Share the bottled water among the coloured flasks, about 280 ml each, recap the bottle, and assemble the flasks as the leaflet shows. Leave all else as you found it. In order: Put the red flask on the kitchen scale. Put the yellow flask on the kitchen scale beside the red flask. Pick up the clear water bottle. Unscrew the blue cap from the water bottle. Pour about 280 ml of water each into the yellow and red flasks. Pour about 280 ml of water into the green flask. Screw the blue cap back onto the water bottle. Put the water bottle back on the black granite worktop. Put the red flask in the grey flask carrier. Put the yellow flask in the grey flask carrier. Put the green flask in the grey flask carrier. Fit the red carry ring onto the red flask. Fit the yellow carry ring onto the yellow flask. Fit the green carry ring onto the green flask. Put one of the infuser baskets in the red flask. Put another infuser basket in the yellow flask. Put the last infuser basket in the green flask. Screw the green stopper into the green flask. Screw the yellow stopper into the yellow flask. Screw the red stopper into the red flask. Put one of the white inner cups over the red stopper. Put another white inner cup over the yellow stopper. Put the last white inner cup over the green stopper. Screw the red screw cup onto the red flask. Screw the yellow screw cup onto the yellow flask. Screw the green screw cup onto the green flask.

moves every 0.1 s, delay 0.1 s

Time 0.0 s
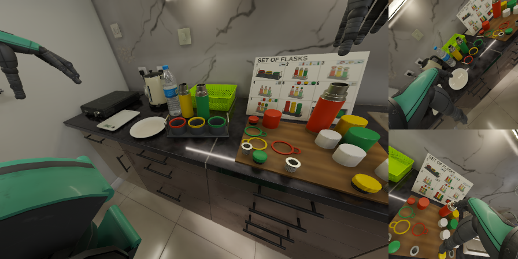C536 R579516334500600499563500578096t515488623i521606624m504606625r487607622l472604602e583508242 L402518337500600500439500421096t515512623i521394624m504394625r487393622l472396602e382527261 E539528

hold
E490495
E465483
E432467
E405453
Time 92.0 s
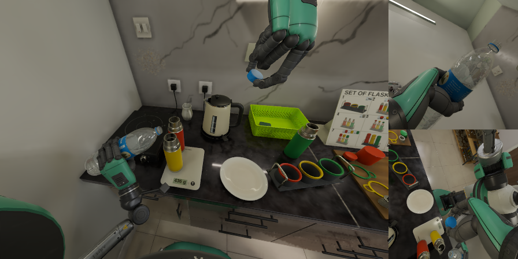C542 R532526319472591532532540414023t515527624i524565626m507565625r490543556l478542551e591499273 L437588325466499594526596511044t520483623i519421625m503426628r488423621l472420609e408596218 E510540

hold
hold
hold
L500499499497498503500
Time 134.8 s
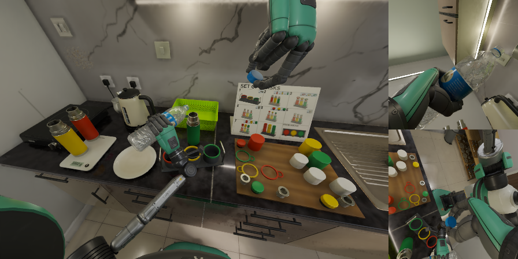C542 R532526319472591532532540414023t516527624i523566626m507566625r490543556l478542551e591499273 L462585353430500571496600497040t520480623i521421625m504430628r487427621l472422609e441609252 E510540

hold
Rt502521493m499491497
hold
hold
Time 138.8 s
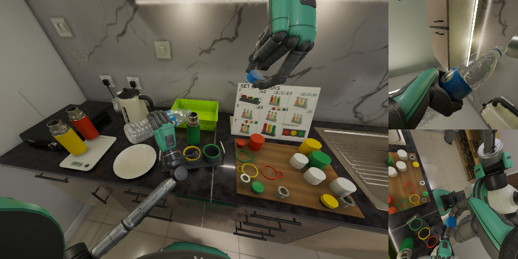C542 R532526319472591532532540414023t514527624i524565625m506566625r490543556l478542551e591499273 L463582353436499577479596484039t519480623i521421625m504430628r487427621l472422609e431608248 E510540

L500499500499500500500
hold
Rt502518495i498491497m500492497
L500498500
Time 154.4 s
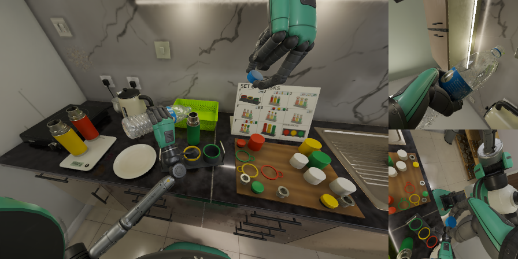C542 R532526319472591532532540414023t515528624i524566626m507566625r490543556l478542551e591499273 L463576354436498577476595482039t519480623i521421625m504429628r487427621l472422609e430608248 E510540

Rt502518495i498490497m500491497
hold
Rt502517495m499492497
Ri499491497
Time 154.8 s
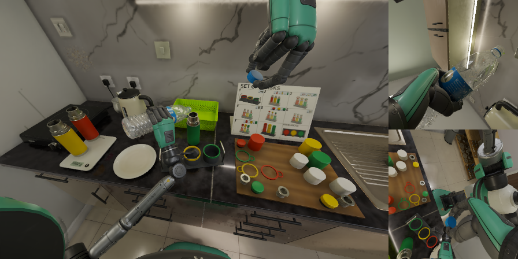C542 R532526319472591532532540414023t515527624i523566625m507566625r490543556l478542551e591499273 L463576354436498577476595482039t519480623i521421625m504429628r487427621l472422609e430608248 E510540

hold
hold
Rt502519494i498489497m500491496
Rt502521493m500490496
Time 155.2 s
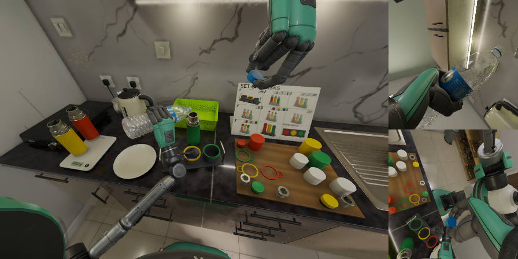C542 R532526319472591532532540414023t515527624i524566625m506566625r490543556l478542551e591499273 L463576354436498577476595482039t519480623i521421625m504429628r487427621l472422609e430608248 E510540

Rt502522493i498488497
Rm500489496
hold
Rm500490496
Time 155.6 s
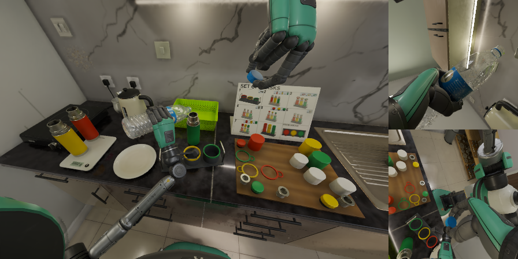C542 R532526319472591532532540414023t515528624i523566626m506565625r490543556l478542551e591499273 L463576354436498577476595482039t519480623i521421625m504429628r487427621l472422609e430608248 E510540

Rt501520493i499489496
hold
Rt501519494i498490497m500491497
Rt502521493i498489497m500490496
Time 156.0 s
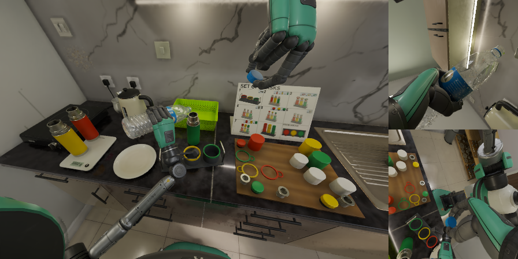C542 R532526319472591532532540414023t515527624i524565625m507565625r490543556l478542551e591499273 L463576354436498577476595482039t519480623i521421625m504429628r487427621l472422609e430608248 E510540

Rt503524492i498488497m499489496
Rt503525492i498487496
hold
Rt503523492
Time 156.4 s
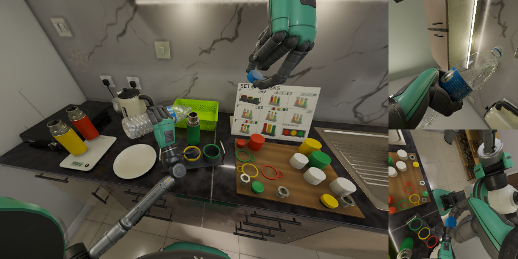C542 R532526319472591532532540414023t515528624i523565625m506566625r490543556l478542551e591499273 L463576354436498577476595482039t519480623i521421625m504429628r487427621l472422609e430608248 E510540

Rt502522493i499488497
Rt502520494i499489497m500490496
hold
Rt502518495i498490497m501491497
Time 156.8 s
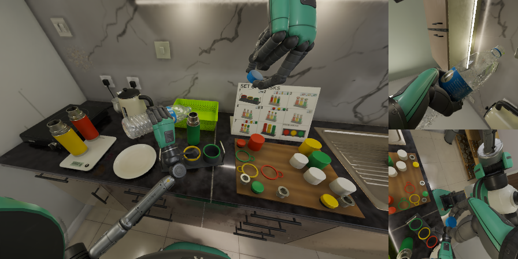C542 R532526319472591532532540414023t515528624i524565626m506566625r490543556l478542551e591499273 L463576354436498577476595482039t519480623i521421625m504429628r487427621l472422609e430608248 E510540

Rt502517495
Rt502516495i498491497m500492497
hold
hold
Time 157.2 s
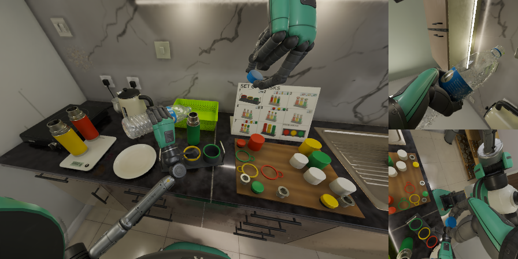C542 R532526319472591532532540414023t515527624i523565625m507566625r490543556l478542551e591499273 L463576354436498577476595482039t519480623i521421625m504429628r487427621l472422609e430608248 E510540

Rt502521494i499489497m500490496
Rt503526491i499487496m500488495
Rt503527491i498486496
hold
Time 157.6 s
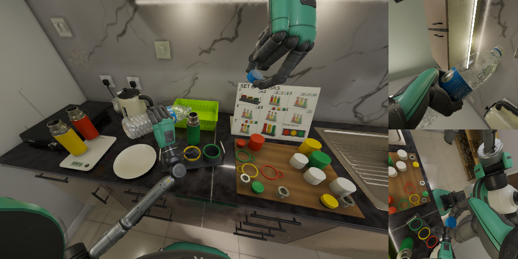C542 R532526319472591532532540414023t515527624i524565625m507565625r490543556l478542551e591499273 L463576354436498577476595482039t519480623i521421625m504429628r487427621l472422609e430608248 E510540

Rt503525491
Rt503524492i498488496m499489496
Rt502521493i499489496m499490496
Rt502519495i499490497m500491497
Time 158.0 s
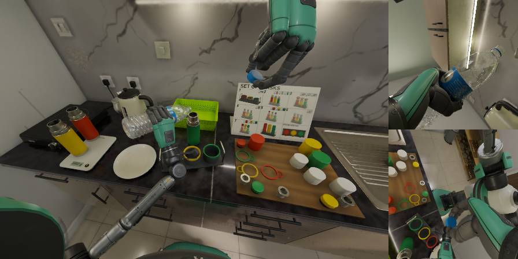C542 R532526319472591532532540414023t515528624i523565626m506565625r490543556l478542551e591499273 L463576354436498577476595482039t519480623i521421625m504429628r487427621l472422609e430608248 E510540

Rt502518495
Rt502517495m500492497
Ri498491498
Rt502516495
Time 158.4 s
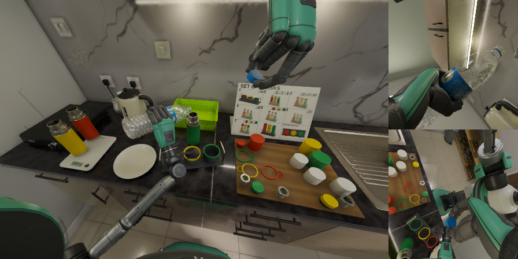C542 R532526319472591532532540414023t515527624i524565625m507566625r490543556l478542551e591499273 L463576354436498577476595482039t519480623i521421625m504429628r487427621l472422609e430608248 E510540

Rt502517495
hold
Rt502520494i499489496m500491496
Rm500490496
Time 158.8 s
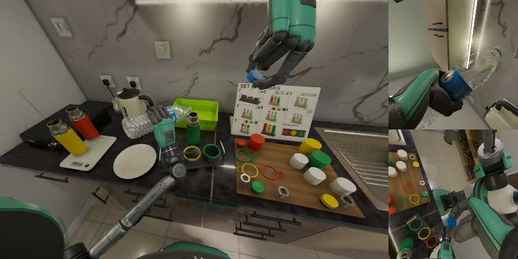C542 R532526319472591532532540414023t515527624i523566626m506566625r490543556l478542551e591499273 L463576354436498577476595482039t519480623i521421625m504429628r487427621l472422609e430608248 E510540

hold
Rt502523493i498488497
Rt502525492m499489496
Ri498487496
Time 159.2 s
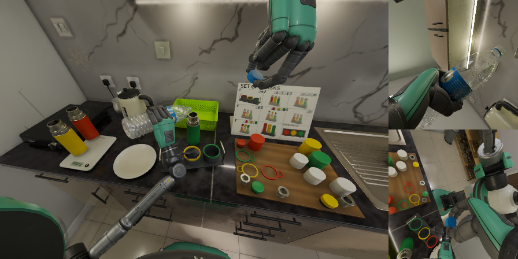C542 R532526319472591532532540414023t515527624i524565625m507565625r490543556l478542551e591499273 L463576354436498577476595482039t519480623i521421625m504429628r487427621l472422609e430608248 E510540

Rt502524492
Rt502521493i498488496m500489496
Rt502520494i498489497m500490496
Rt502518494i498490497m500491496
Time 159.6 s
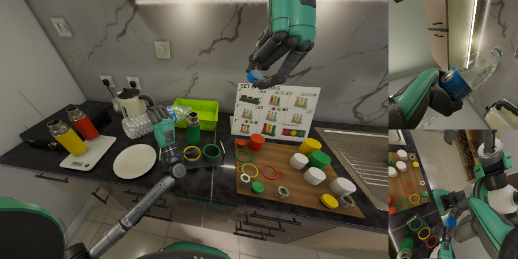C542 R532526319472591532532540414023t515527624i523565625m506565625r490543556l478542551e591499273 L463576354436498577476595482039t519480623i521421625m504429628r487427621l472422609e430608248 E510540

Rt502518495i499491497m500492497
Rt502517495
Rt502518495
Rt502519494i498490497
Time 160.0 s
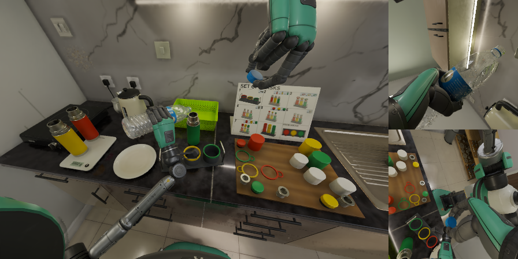C542 R532526319472591532532540414023t515527624i524565625m507565625r490543556l478542551e591499273 L463576354436498577476595482039t519480623i521421625m504429628r487427621l472422609e430608248 E510540

Rt502520494m500491497
Rt503521494
Rt503522493i499489497m499490496
hold
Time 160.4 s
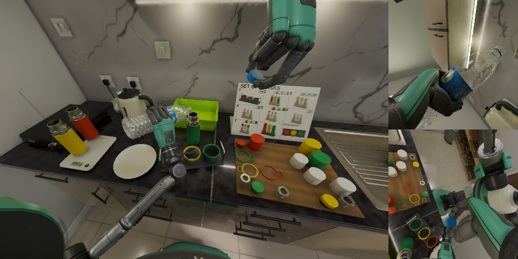C542 R532526319472591532532540414023t515527624i523565625m507566625r490543556l478542551e591499273 L463576354436498577476595482039t519480623i521421625m504429628r487427621l472422609e430608248 E510540

Rt502521493
hold
hold
hold
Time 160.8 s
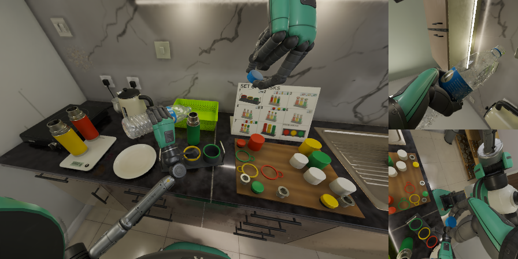C542 R532526319472591532532540414023t515528624i524565625m506565625r490543556l478542551e591499273 L463576354436498577476595482039t519480623i521421625m504429628r487427621l472422609e430608248 E510540

hold
Rt502520494
hold
R502499500500501500500 L502499499500501499500
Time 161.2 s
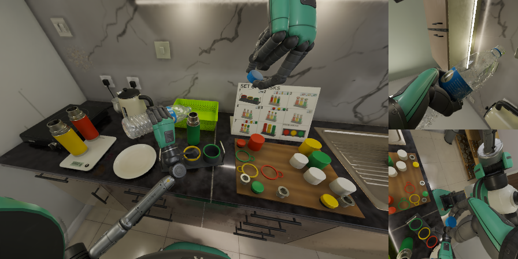C542 R532526319472591532532540414023t515528624i524565625m506565625r490543556l478542551e591499273 L463576354436498577476595482039t519480623i521421625m504429628r487427621l472422609e430608248 E510540

R507499499498506502500 L506498498500503497500
R513498498497511504500t502519495i498489497m500491497 L512497497499505494500
R519497497496515505500 L519496494499508490500
R521497497495517506500 L524495493499511488500
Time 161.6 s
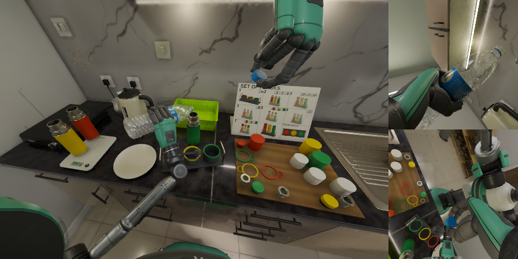C542 R536525319473591532521538410023t515527624i524565625m506565625r490543556l478542551e596501271 L467576353441503580481597483039t519480623i521421625m504429628r487427621l472422609e433609247 E510540

R522497497494518507500t502518495i498490497e518506488 L526494492499513487500
R521497497494517506500t502517495m500492497e517504486 L527495492499513487500
R521496497495517506500i498491497 L526495493499513487500
R521496497495518506500t501516495 L526494493499513487500e501500505
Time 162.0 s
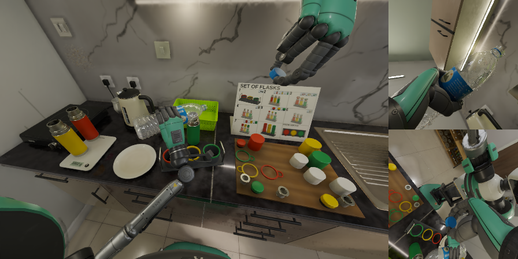C542 R545524318473591532493531405023t515527624i523565625m506565625r490543556l478542551e603503266 L479574350458514590497598483039t519480623i521421625m504429628r487427621l472422609e436610246 E510540

R521497497495518506500 L526494493499513486500e498499509
R520497498495517506500t501518495 L526495493499513486500
R518497498495515505500t502521493i499489497m500491496 L526495493499513487500
R514498498496511504500t502524492i499488497m500489496 L526495493499513487500e501499508
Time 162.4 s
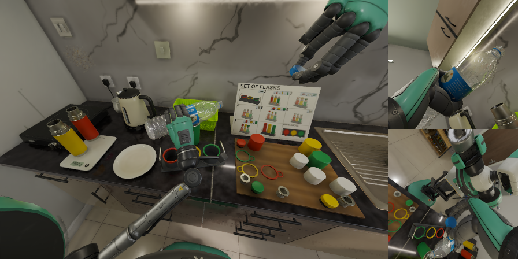C542 R554523317473591532467523409023t515527624i523565625m506565625r490543556l478542551e610506260 L491572347480522595513597480039t519480623i521421625m504429628r487427621l472422609e437609248 E510540

R507499499498506502500 L525495493498513487500e498498513
Ri498487496 L525495494498513487500
Rt502522493i498488496 L525496495499513487500
Rt502520494i498489496m500490496 L525495494499513487500e501498511
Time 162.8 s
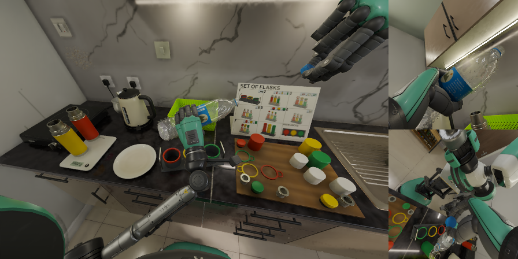C542 R557522316473591532459519411023t515528624i524565626m506566625r490543556l478542551e611507259 L503571345503526597527593474039t519480623i521421625m504430628r487427621l472422609e438609252 E510540

R500499499t502519494i498490497m500491496 L526496494499513487500e498497515
Rt502518495 L526496494499513486500e502498510
Rm500492497 L526497494499513486500e506500505
Rm500491497 L526496494499513487500e502498512
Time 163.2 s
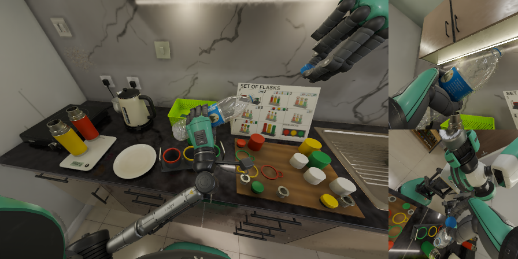C542 R556522316473591532459519411023t515527624i523565625m507565625r490543556l478542551e611507259 L515569342527524593540585467039t519480623i521421625m504430628r487427621l472422609e439608256 E510540

Rt502519494 L526496495498513487500e501496516
L525496495498513487500e503497512
L526497494499513487500
Rt503520494 L526497494499513487500
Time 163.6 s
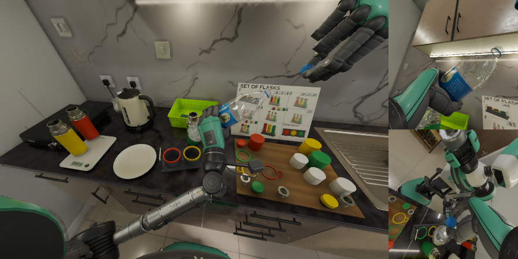C542 R556522316473591532459519411023t515527624i523565625m507566625r490543556l478542551e611507259 L527568339548519586549576456039t519480623i521421625m504430628r487427621l472422609e441607261 E510540

Rt503521493i499489497m499490496 L526496495499513487500
L526497495499513487500
L526497495499513487500
L525497495499512488500
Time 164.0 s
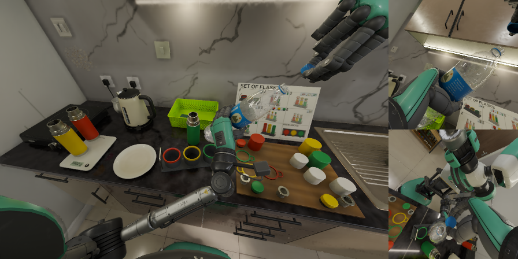C542 R556522316473591532459519411023t515528624i524566626m506566625r490543556l478542551e611507259 L539566337566509574553565445039t519480623i521421625m504430628r487427621l472422609e445607263 E510540

Rt502520494i498488496 L520498496499510490500
L514498497499507493500
hold
L501499499500501499500
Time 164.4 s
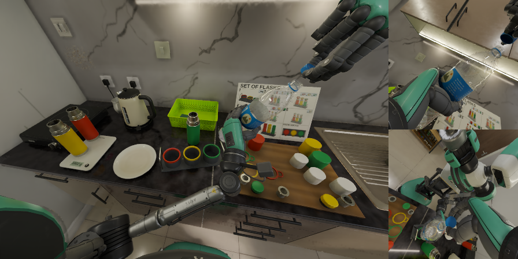C542 R556522316473591532459519411023t515528624i524565625m506565625r490543556l478542551e611507259 L547565335576500565554557438039t519480623i521421625m504430628r487427621l472422609e448606264 E510540

hold
L500500500
R500500500
hold
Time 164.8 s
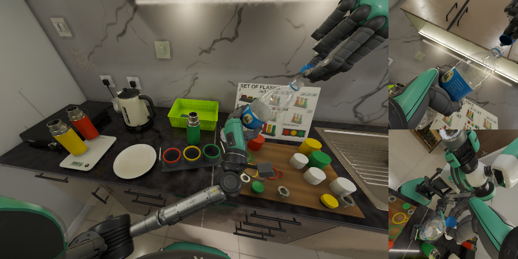C542 R556522316473591532459519411023t515527624i524565625m506565625r490543556l478542551e611507259 L547565335576500565554557438039t519480623i521421625m504430628r487427621l472422609e448606264 E510540

hold
hold
hold
hold
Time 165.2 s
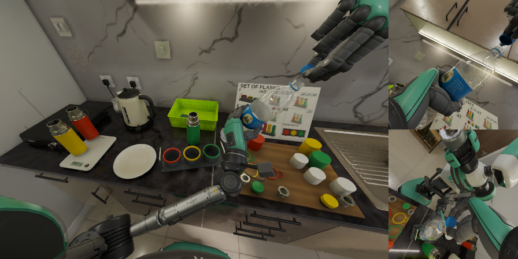C542 R556522316473591532459519411023t515527624i524565625m506565625r490543556l478542551e611507259 L547565335576500565554557438039t519480623i521421625m504430628r487427621l472422609e448606264 E510540

hold
hold
hold
hold
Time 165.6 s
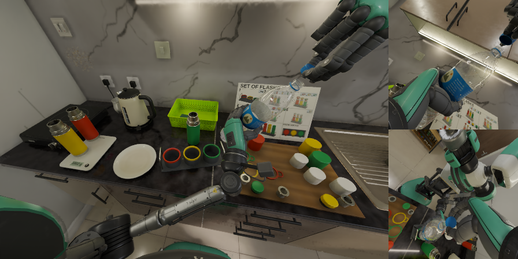C542 R556522316473591532459519411023t515527624i524565625m506565625r490543556l478542551e611507259 L547565335576500565554557438039t519480623i521421625m504430628r487427621l472422609e448606264 E510540

hold
Rt501520494i498489497
hold
hold
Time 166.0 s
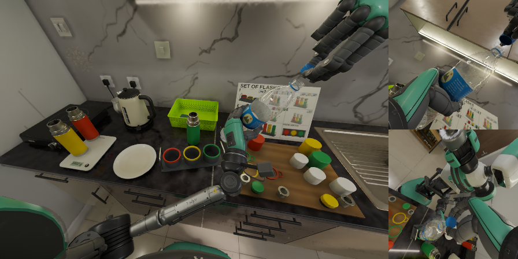C542 R556522316473591532459519411023t515527624i523565625m506565625r490543556l478542551e611507259 L547565335576500565554557438039t519480623i521421625m504429628r487427621l472422609e448606264 E510540

hold
hold
hold
hold
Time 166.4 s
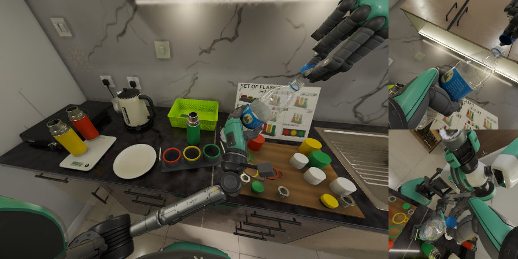C542 R556522316473591532459519411023t515527624i523565625m506565625r490543556l478542551e611507259 L547565335576500565554557438039t519480623i521421625m504430628r487427621l472422609e448606264 E510540

hold
hold
hold
hold
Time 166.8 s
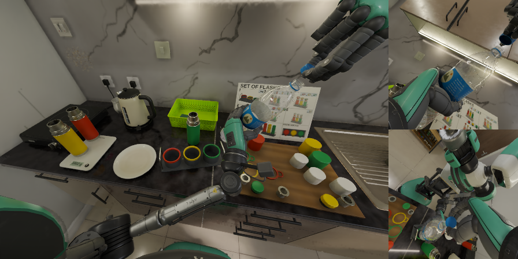C542 R556522316473591532459519411023t515527624i523565625m506565625r490543556l478542551e611507259 L547565335576500565554557438039t519480623i521421625m504430628r487427621l472422609e448606264 E510540

hold
hold
hold
hold
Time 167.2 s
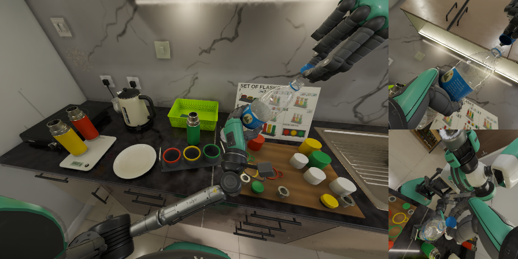C542 R556522316473591532459519411023t515527624i523565625m506565625r490543556l478542551e611507259 L547565335576500565554557438039t519480623i521421625m504430628r487427621l472422609e448606264 E510540

hold
hold
hold
hold
